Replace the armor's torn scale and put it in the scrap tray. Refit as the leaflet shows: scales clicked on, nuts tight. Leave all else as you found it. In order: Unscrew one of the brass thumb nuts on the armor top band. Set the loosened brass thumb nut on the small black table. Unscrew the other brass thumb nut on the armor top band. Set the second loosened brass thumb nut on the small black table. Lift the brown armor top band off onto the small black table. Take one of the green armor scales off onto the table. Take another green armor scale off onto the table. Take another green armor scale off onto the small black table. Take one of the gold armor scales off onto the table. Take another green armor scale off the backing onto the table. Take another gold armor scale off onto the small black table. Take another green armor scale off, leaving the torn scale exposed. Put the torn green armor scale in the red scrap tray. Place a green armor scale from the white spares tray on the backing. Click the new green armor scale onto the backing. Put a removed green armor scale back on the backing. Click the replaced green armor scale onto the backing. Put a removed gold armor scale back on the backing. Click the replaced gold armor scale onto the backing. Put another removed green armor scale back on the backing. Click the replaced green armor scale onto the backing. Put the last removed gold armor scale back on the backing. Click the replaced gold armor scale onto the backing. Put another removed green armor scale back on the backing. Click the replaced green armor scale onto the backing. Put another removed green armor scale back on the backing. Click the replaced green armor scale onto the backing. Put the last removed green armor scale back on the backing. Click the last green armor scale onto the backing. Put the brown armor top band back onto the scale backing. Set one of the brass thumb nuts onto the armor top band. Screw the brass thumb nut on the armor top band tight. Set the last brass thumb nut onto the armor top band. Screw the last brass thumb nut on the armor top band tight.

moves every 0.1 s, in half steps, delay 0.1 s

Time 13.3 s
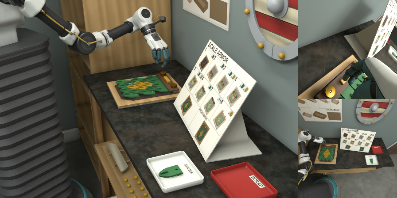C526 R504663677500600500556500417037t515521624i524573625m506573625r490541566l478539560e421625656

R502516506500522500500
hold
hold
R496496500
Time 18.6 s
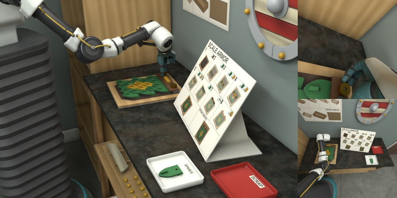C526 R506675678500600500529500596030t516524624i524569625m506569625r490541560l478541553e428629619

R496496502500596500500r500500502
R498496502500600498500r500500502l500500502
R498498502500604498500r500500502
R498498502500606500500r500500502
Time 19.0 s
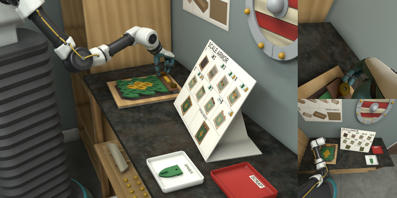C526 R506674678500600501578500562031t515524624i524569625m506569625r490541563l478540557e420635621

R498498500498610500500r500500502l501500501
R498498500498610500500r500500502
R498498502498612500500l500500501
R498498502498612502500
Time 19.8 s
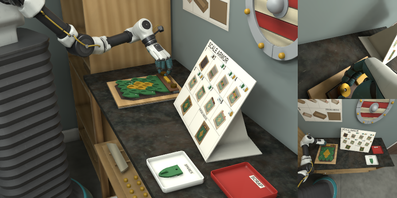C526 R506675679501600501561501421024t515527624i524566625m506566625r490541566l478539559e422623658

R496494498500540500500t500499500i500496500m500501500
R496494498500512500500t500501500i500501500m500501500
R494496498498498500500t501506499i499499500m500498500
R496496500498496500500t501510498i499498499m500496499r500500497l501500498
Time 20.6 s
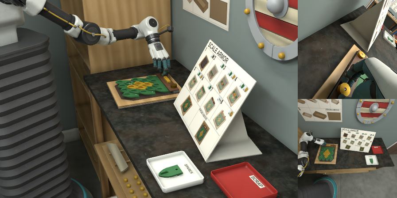C526 R506675678500600500544500410021t515528624i523565625m507564625r490541563l479539557e425619660

R496496498500414500500t501509498m500496499r500500497l500500498
R498496498500402500500t501510498r500500497l500500498
R498496498500394498500t500511497i499494498m500496498l500500498
R498496500500392498500t499512497r500501497l500501498
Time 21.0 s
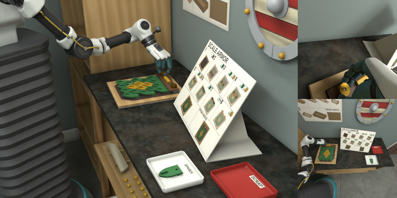C526 R506675678500600500585501448020t516528624i524564625m507564625r490540560l479539554e416632648

R498496500500390498500
R498496500500390500500l500501499
R498496500502390500500
R498496500502396500500m499495499r500501499l500501499
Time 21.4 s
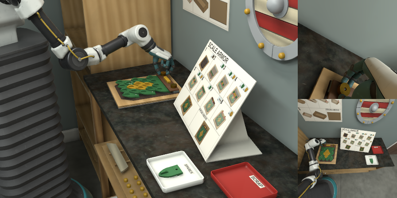C526 R506675678500600499598500522020t515529624i524565625m507564625r490541557l479540552e415637631

R498496500502396500500
R498496500500400500500
R498496500500400500500r499501499
R498496500502402502500
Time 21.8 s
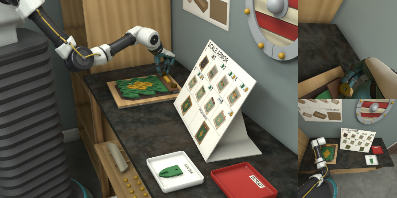C526 R506675678501600499558500581020t515529624i524565625m506564625r490542556l478541551e424632619

R498496500502404502500
R498496500500418502500
R498496500500432502500
R498496500500440502500
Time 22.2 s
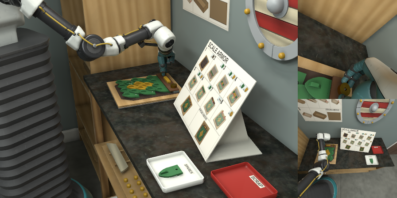C526 R506675678501600500491500600020t515529624i524565625m506563625r490543556l478541551e438619628

R496496500500452502500t499506498i499496499m500498499
R496496500500472502500t500501500i500499500m500499500
R496496500500500502500t500498500i500502500m500502500
R496496498500528502500t500496500i500504500m500504500
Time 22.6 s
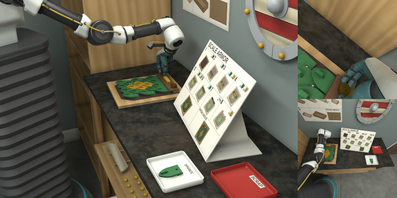C526 R506675678501600501465500594020t516529624i524565625m506563625r490543556l478541551e443611636

R494496498500548500500t499496500i500504500m500505500
R494496498500556500500m500504500r500500501
R494494502500564500500i500501500m500503500r500498503l500499504
R496494502500580500500r500498506l500499503
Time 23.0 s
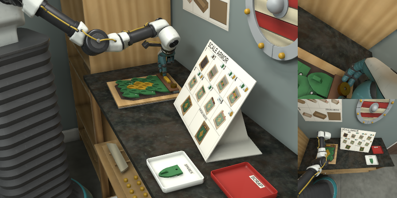C526 R506675678500600500491500600029t515525624i524569625m506568625r490543556l478541551e437620626

R496496502502592500500r500499504l501498506
R496498500502594500500l501499504
R496498500502596500500r500500502l500500503
R496498502500600500500m501500500l500500502
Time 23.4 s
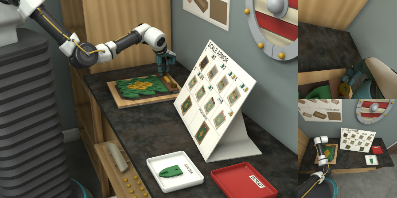C526 R506674678500600500549500587031t515524624i524569625m506570625r490541561l478539557e426630618

R498498502500604500500r500500502
R498498502498606500500r500500502
R498498502498610500500r500500502l501500501
R498498502498612500500r500500502
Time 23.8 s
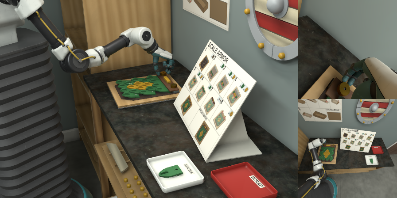C526 R506674678500600501594500533031t515524624i524569625m507570625r490541564l478539559e416637627

R498498502498612500500
R498498502498612500500
R498496502498610502500t500504500i500497500m500497500
R498496502498600502500t500505500i500496500m500495500
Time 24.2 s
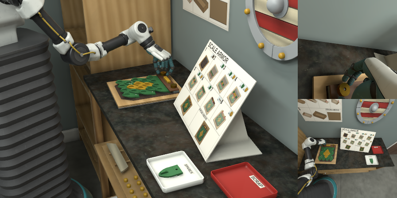C526 R506675678501600502590500457031t515524624i524569625m507570625r490541565l479539559e415634645

R496494500498590502500t500505500i500496500
R496496500498578502500t500500499i500496500m500495500
R496494498498546502500t500499500i500496500m500495500
R496494500i500496500m499500500
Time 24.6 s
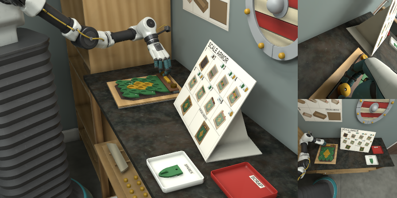C526 R506675678501600501546501411023t514527625i524565625m507565625r490541565l479539559e424621660

R494496500500500500500i500495500
R494496500500496500500t501504499i499499500m500497499
Rt501509498i499497499m500494498r500500498l500500498
R496496502500492500500t501507499m500495499r500500497
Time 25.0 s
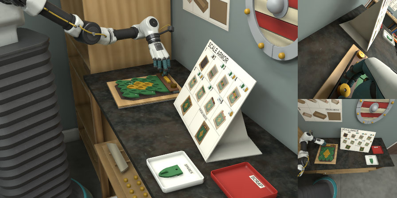C526 R506674678500600501541500409022t515526624i524563626m506564625r490541565l479539559e425619661

R496496502500466500500t500507498i499496498l501500497
R496496500500436500500r500500497
R498496500500414500500t500507498i499495498m500495498r500500497l501501498
R498496500500402498500t499508498i499494498l501500498
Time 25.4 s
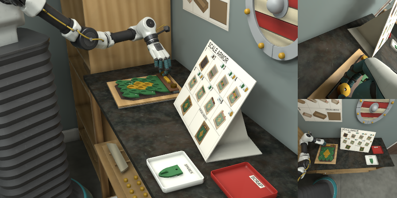C526 R506675678500600500566500425020t516528624i524564625m506563625r490541562l479539556e419628653

R498496500500396498500t499509498m500494498r500501497l500500498
R496496500500392498500l500500498
R496496500500392500500r500501497l500500498
R496496500500390500500l500501498
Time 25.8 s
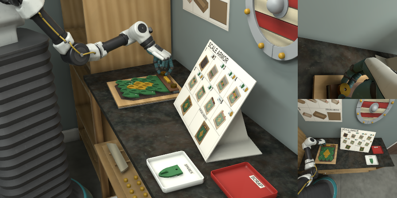C526 R506675678500600500599500489020t516528624i524563625m506563625r490541559l479540554e414637636

R496496500502392500500
R496496500502394500500r500501498l500501498
R496496500502396500500
R496496498500398500500
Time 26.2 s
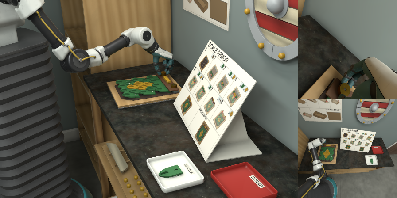C526 R506675678500600500585500553020t515529624i524563625m506563625r490542557l478541552e418636624

R496496498500400500500
R498496498500402502500
R498496498502404502500
R498496498502416502500
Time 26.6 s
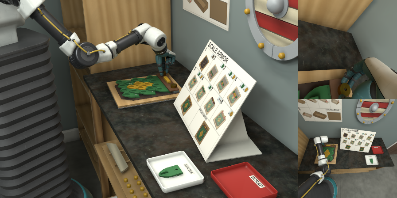C526 R506675679501600499522500598020t515528624i524563625m506563625r490542556l478541551e432625622

R498496498500428502500
R498496498498438502500
R496496498500448502500t498509498m500494497r499501500l500501500
R496496498500470502500
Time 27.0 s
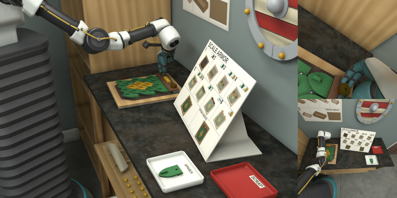C526 R506675679501600500478500597020t516528624i524563625m506563625r490542556l478541551e440617631

R496496498500488500500
hold
hold
Rt499506499i499497500m500496499
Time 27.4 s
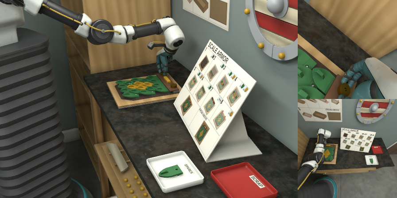C526 R506675679501600501464500593020t515528624i524563625m506563625r489543556l478542551e443612636

Rt500501500i500499500m500499500
R498496498500520500500t500498500i500501500m500501500
R498496498500542500500t500496500i500503500m500503500
R496496498500554500500t500496500i500504500m500504500
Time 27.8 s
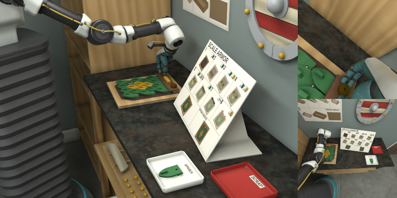C526 R506674679501600500469500595022t515527624i525564625m506564625r489543556l478542551e442613634

R494496500500560500500t500498500
R494496500500574500500
R496496502500588500500m500502500r500498504l501498502
R496496502502596500500i499501500m500502500r500499504l500499503
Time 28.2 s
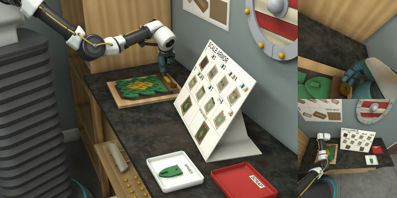C526 R506674678500600499519501598029t515524624i525568625m506568625r489543556l478542551e430627620

R496496502502596500500t500499500r500498507l500499504
R496498502502598500500r500500504l500499503
R498498502500602500500i500501500r500500504l501498504
R498498502500606500500r500500502
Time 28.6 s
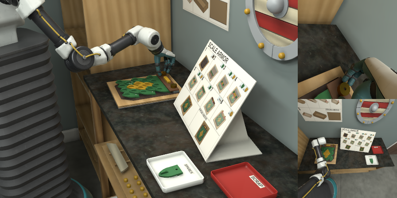C526 R506674678500600501577500564031t515524624i524569625m506569625r490541562l478540555e419635622

R498498502498610500500r500500502l501499503
R498498502498610500500r500500502
R498498502498610500500
R498498502498612500500r500499501
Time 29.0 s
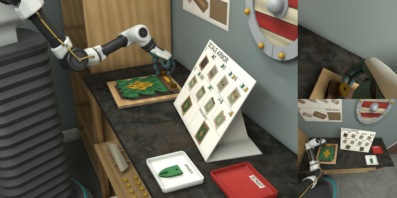C526 R506674678500600501600500503031t515523624i524570625m506570625r490541565l479538559e414637634

R496498502498610502500l500501501
R496496502498606502500t500505500i500495500m500495500
R496496500498594502500
R496496502498586502500i500495500m500495500
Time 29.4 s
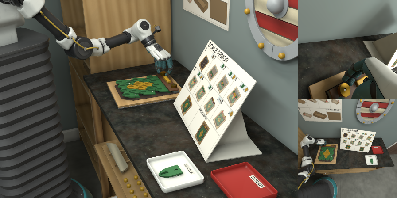C526 R506675678501600502574501433030t515524624i524569626m506569625r490540566l478539560e418629652

R496494500498560502500t500499500i500494500m500495500
Ri500495500m500499500
Ri500494500
R494496500500498500500t501505499i499498499m500497498l501500499
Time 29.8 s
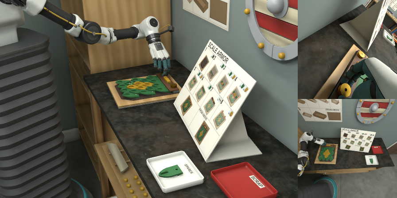C526 R506674678500600501540500408023t515526624i524563626m506565626r490540566l478539560e426618661

R494496500500496500500t501510498i499497498m500495498r500500498l501500498
R496496502500496500500t501510498i499497498m500495498r500500497l501500497
R496496500498476500500t500509498i499495498m500495498
R496496500500446500500t500509498i499494498m500494498r500500497l501500497
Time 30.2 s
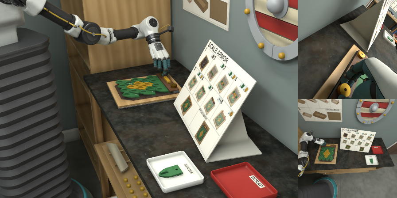C526 R506675678500600501541501409020t515528624i524563625m506564625r490540564l479539558e425619661

R496496500500422500500t500506499i499495499m500495499r500500497
R496496500500408498500t499507499l500500498
R496496500500398498500t499508498i499494498m500494498r500500497l500500498
R496496500500392500500t499510497l500500498
